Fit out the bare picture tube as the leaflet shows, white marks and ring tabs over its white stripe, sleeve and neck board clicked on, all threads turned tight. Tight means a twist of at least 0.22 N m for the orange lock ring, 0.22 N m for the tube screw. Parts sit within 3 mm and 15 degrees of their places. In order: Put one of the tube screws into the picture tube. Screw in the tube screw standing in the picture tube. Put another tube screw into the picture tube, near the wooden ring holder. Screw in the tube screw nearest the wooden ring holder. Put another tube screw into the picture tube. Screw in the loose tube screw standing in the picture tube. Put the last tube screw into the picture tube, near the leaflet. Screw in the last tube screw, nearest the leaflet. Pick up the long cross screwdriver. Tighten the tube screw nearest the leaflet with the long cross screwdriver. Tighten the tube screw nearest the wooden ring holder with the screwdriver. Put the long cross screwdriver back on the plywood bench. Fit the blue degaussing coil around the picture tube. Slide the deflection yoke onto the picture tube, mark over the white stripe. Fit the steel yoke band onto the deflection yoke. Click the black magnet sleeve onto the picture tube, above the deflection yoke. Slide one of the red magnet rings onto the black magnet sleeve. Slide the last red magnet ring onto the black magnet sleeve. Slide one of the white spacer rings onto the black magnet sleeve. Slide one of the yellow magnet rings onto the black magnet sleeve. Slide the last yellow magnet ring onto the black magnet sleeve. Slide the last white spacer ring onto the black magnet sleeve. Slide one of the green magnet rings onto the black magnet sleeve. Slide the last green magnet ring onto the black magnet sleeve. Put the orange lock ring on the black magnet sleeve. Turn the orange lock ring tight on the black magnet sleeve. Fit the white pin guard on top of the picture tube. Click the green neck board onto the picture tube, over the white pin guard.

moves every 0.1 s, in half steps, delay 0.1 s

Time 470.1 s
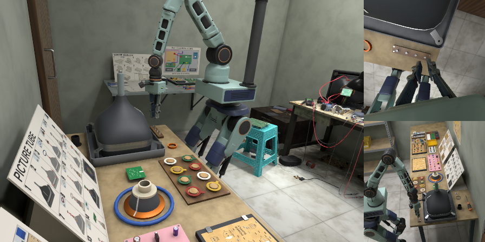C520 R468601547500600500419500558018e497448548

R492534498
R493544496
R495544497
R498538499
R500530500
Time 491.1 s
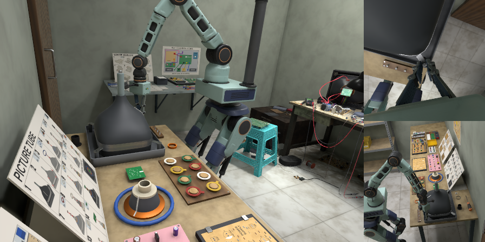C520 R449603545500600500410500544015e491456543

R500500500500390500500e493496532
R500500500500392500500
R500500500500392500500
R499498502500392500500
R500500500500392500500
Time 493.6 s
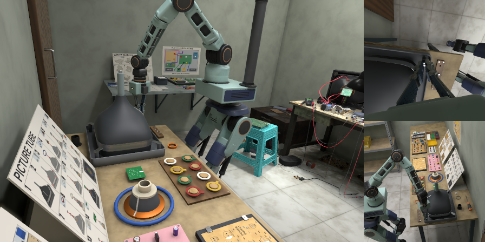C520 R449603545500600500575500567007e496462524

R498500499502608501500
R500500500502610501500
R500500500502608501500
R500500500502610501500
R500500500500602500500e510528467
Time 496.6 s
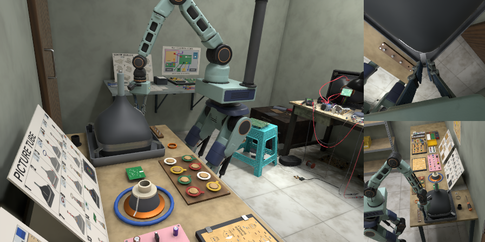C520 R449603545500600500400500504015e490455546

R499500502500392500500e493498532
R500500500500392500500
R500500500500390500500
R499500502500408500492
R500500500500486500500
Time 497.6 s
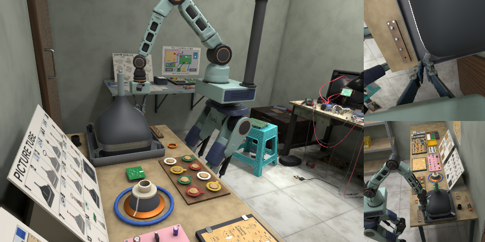C520 R449603545500600500405500469008e488455552

R501500498502608501500
R499500497502608501500e513506453
R499500497500608500500
R499500497500608500500
R499500497500608500500
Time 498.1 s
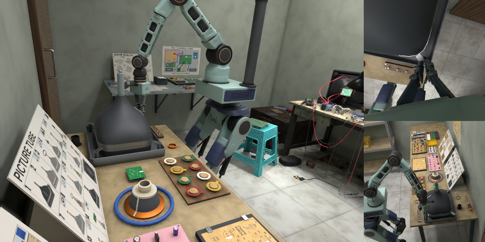C520 R449603545500600500426500567007e491456542

R499500497500610500500e513512453
R498500499500610500500
R498500499503608499500
R498500499503608499500
R498500499502608501500
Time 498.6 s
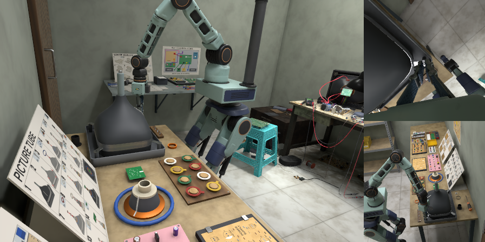C520 R449603545501600500521499598007e494459530

R498500499499610502500
R498500499500608500500e515522458
R498500499502608501500
R498500499502610501500
R500500500500610500500
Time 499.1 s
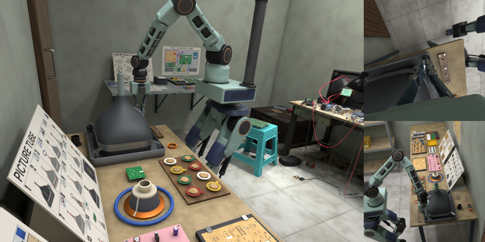C520 R449603545500600500595500531007e498465519

R500500500500608500500e515526463
R500500500502608501500
R500500500503602499500
R500500500500562500500
R500500500500522500500
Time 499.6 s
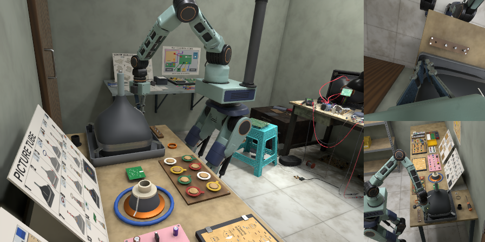C520 R449603545500600500579500439007e501472510

hold
hold
R500500500500452500507
R500500500500406500500e493478523
R500500500500390500500
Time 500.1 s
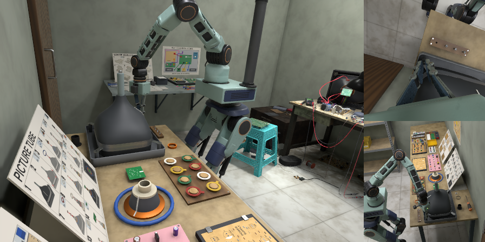C520 R449603545500600500590500457014e501471511

R500500500500392500500
R500500500500392500500e488476532
R502500501498392499500
R502500501498392499500e488478537
R500500500500390500500
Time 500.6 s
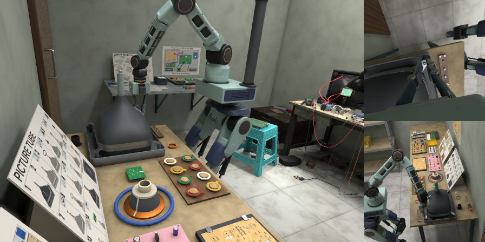C520 R449603545500600500583500556015e497464520

R500498500500392500500
R500498500498390499500
R500500500498392499500
R500500500500392500500e489486535
R500500500500390500500
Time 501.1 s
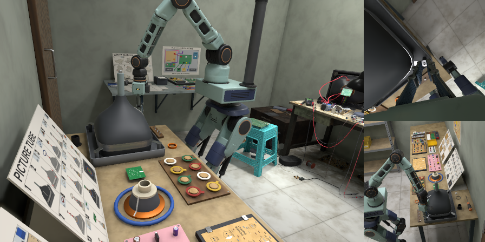C520 R449603545500600500494500600015e494459531

R500500500500390500500
R499500502500392500500
R500500500498392499500
R500500500498394499500e491494536
R500500500500392500500
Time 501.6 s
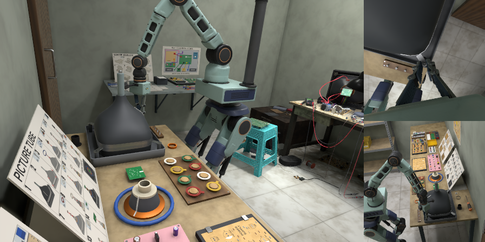C520 R449603545500600500410500543015e491456542

R503500499500392500500
R500498500500392500500
R499498502498392499500
R500500500498392499500
R500502500500394500500
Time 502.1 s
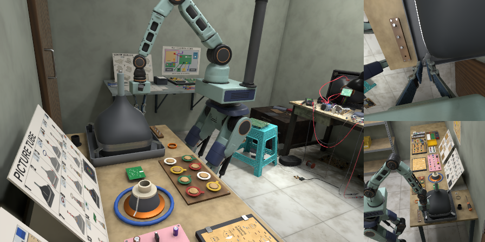C520 R449603545500600500418500443015e488455552

R500500500500408500492
R500500500500486500500e499500502
R500500500500566500500
R500500500500602500500
R500500500500610500500e509500460
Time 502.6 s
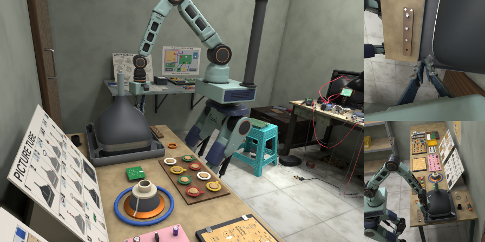C520 R449603545500600500426500432008e487455556

R501500498500612500497
R501500498502608501500
R501500498502610501500
R499500497500608500500
R499500497500608500500
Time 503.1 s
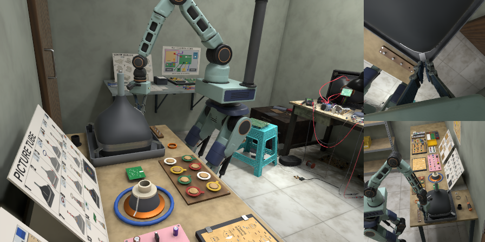C520 R449603545500600500405500531008e490455545

R499500497500608500500e513510453
R499500497500606500500
R499500497501608498500
R498500499501610498500
R498500499502608501500
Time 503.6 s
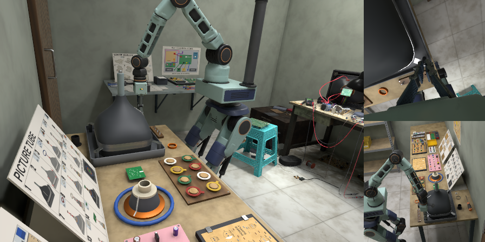C520 R449603545501600500479500598008e493458534

R498500499502608501500
R498500499502610501500e516520454
R498500499502608501500
R498500499502608501500
R498500499500608500500e511524461
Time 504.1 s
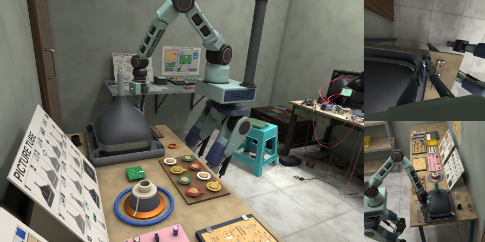C520 R449603545500600500575500567008e497463523

R500500500500608500500
R500500500502610501500
R500500500502610501500e515528461
R500500500502608501500
R500500500500600500500
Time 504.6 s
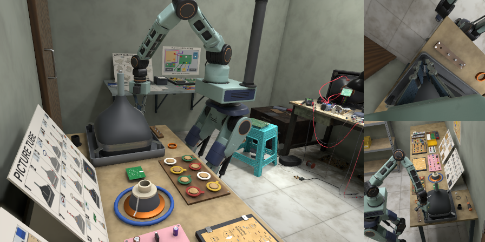C520 R449603545500600500595500469008e500469513

R500500500500564500500
hold
hold
hold
R500500500500454500507
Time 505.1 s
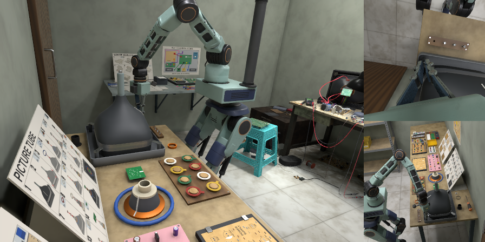C520 R449603545500600500576500436008e501472509

R500500500500408500500e493482519
R500500500500392500500
R501500498500390500500
R499500502500390500500
R499498502500390500500
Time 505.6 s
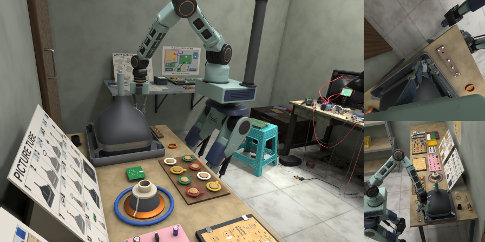C520 R449603545500600500599500517015e499468515

R500500500500392500500e489480535
R502500501498392499500
R501500498498390499500
R500500500500390500500
R500500500500392500500e489484535
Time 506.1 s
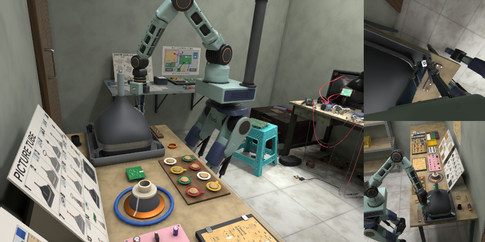C520 R449603545500600500535500594015e496461526

R500498500500390500500
R500500500500390500500
R500500500498392499500
R500500500498392499500
R499500502500390500500e492492534
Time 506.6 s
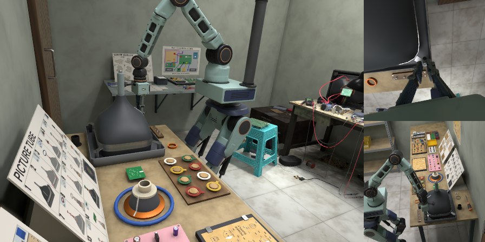C520 R449603545500600500437500578015e492457537

R502498501500390500500
R500500500500408500492
R499500502500486500500
R500500500500566500500
R499500497500604500500
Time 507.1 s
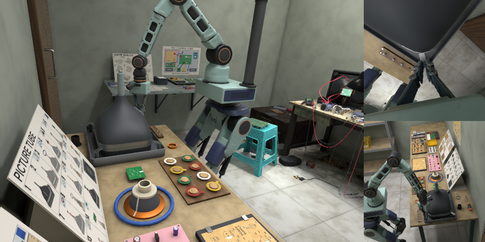C520 R449603545500600500405500532008e490455544

R499500497500610500500
R499500497500608500497e513512453
R498500499500610500500
R498500499502610501500
R498500499502608501500
